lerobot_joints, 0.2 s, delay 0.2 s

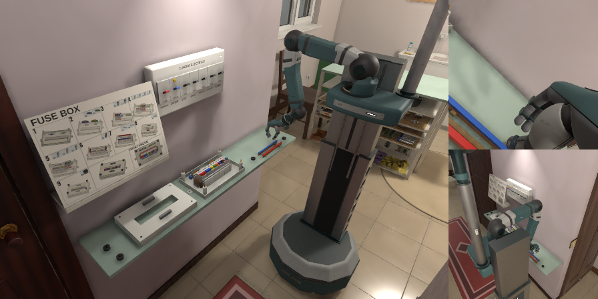R joints 90 75 125 -62 0, 78 -382 78, 0 -9 -100, 1 -100 9, 18, tips 15 30 125, 21 63 125, 4 63 125. Torso joints 888. Base. Camera 1341 339 936, -63 -54 -56, -66 75 3
{"j1.pos": 89.8, "j2.pos": 75.4, "j3.pos": 124.8, "j4.pos": -62.4, "j5.pos": -0.1, "grip.pos": 18, "thumb_x.pos": 15.2, "thumb_y.pos": 30.5, "thumb_z.pos": 124.7, "index_x.pos": 20.9, "index_y.pos": 63.1, "index_z.pos": 125.2, "middle_x.pos": 4.1, "middle_y.pos": 63.3, "middle_z.pos": 125.2, "t1.pos": 887.8, "forward.pos": 0.0, "left.pos": 0.0, "turn_left.pos": 0.0}

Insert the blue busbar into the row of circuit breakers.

{"j1.pos": 90.1, "j2.pos": 75.3, "j3.pos": 124.8, "j4.pos": -62.3, "j5.pos": -0.3, "grip.pos": 19, "thumb_x.pos": 15.3, "thumb_y.pos": 30.2, "thumb_z.pos": 124.7, "index_x.pos": 20.9, "index_y.pos": 63.3, "index_z.pos": 125.8, "middle_x.pos": 4.2, "middle_y.pos": 63.7, "middle_z.pos": 126.1, "t1.pos": 887.8, "forward.pos": -7.0, "left.pos": 0.0, "turn_left.pos": 0.0}
